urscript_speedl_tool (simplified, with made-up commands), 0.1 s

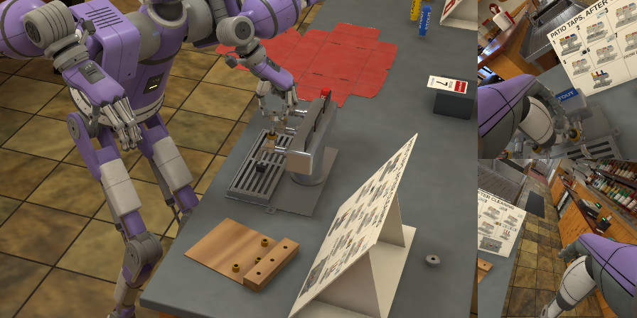R -197 787 1235, 13 99 -4, 76 -12 -64, 96, tips 15 -12 123, 21 106 124, 4 106 125, -13 107 122. L 125 974 1632, 0 100 -1, -99 0 12, 24, tips 15 -26 124, 24 -63 126, 6 -66 125, -10 -42 56. Base. Camera 1212, 2 56 83, 100 -4 0

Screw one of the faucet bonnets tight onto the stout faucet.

right: speedl(in_tool([0.000, 0.000, 0.000, 0.00, 0.00, 0.00]), a=5)
right: rq_move(0)
right: set_thumb([0.000, 0.000, 0.000])
right: set_index([0.000, 0.000, 0.000])
right: set_middle([0.000, 0.000, 0.000])
right: set_ring([0.000, 0.000, 0.000])
left: speedl(in_tool([-0.002, 0.007, 0.054, 0.00, 0.00, 0.00]), a=5)
left: rq_move(232)
left: set_thumb([0.000, 0.000, 0.000])
left: set_index([0.000, 0.000, 0.000])
left: set_middle([0.000, 0.000, 0.000])
left: set_ring([0.000, 0.000, 0.000])
set_base([0.000, 0.000, 0.00])
